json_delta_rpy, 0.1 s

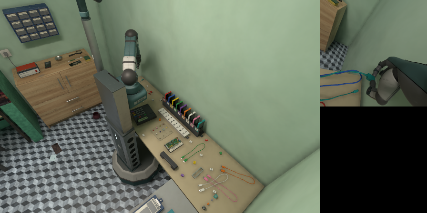R 474 467 191, 5 -3 -100, 62 78 1, 3, tips 18 35 105, 21 60 108, 6 45 62. Base. Camera -452 -838 1249, 48 49 -73, 73 -69 1

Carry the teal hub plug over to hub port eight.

{"arm": {"position": {"x": -3.1, "y": -3.2, "z": 14.1}, "grip": 0.00}}
